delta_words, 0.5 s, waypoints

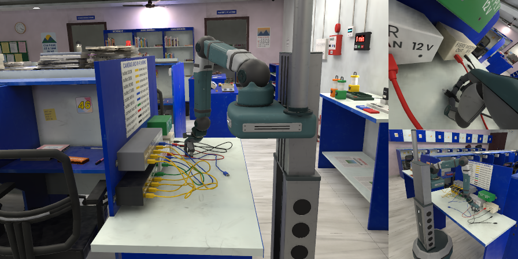R -45 548 1591, -10 99 -4, -35 0 93, 1, tips 18 34 106, 20 56 107, 6 45 62. Base. Camera 546, -1 24 97, 100 3 0

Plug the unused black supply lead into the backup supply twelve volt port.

R down 2 cw 2 tipleft 2 close 1t501506497i499494497m500500500 B500500500
